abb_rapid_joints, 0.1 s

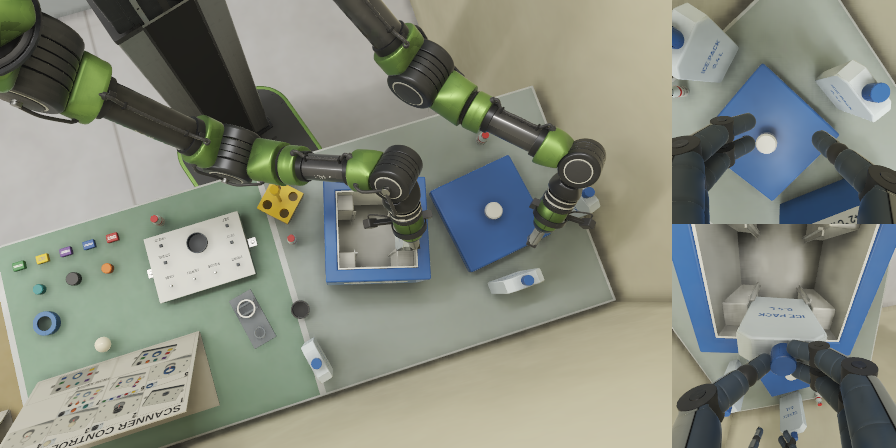R joints -42 35 86 -30 -93 -119, 573 174 277, 4 20 -98, -92 39 4, 13, tips 0 -18 145, 12 11 145, -12 12 147. L joints 23 44 57 39 -88 95, 735 423 213, 15 8 -98, 47 -88 0, 51, tips 0 35 145, 12 -34 146, -12 -34 146. Torso joints 686. Base. Camera 612 -54 1350, -12 9 -99, 57 82 1
T_ROB_R: MoveAbsJ [-42.3,34.6,85.6,-29.6,-92.7,-119.0], vmax, fine, tool0;
T_ROB_R: g_MoveTo 13.1;
T_ROB_R: Set_thumb [0.0,-18.5,144.6];
T_ROB_R: Set_index [11.5,11.2,145.4];
T_ROB_R: Set_middle [-11.5,12.3,146.7];
T_ROB_L: MoveAbsJ [22.7,44.4,56.9,38.9,-87.5,94.6], vmax, fine, tool0;
T_ROB_L: g_MoveTo 51.4;
T_ROB_L: Set_thumb [0.0,34.6,145.0];
T_ROB_L: Set_index [11.5,-33.9,146.5];
T_ROB_L: Set_middle [-11.5,-33.9,146.5];
Set_torso [685.8];
Set_base [0.0,0.0,0.0];

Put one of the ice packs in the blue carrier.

T_ROB_R: MoveAbsJ [-42.3,32.5,81.6,-29.7,-87.8,-116.2], vmax, fine, tool0;
T_ROB_R: g_MoveTo 0.0;
T_ROB_R: Set_thumb [0.0,2.4,135.7];
T_ROB_R: Set_index [11.5,-4.4,137.7];
T_ROB_R: Set_middle [-11.5,-8.4,136.7];
T_ROB_L: MoveAbsJ [22.7,44.3,57.0,38.9,-87.5,94.6], vmax, fine, tool0;
T_ROB_L: g_MoveTo 52.3;
T_ROB_L: Set_thumb [0.0,34.9,145.0];
T_ROB_L: Set_index [11.5,-34.5,147.0];
T_ROB_L: Set_middle [-11.5,-34.5,147.0];
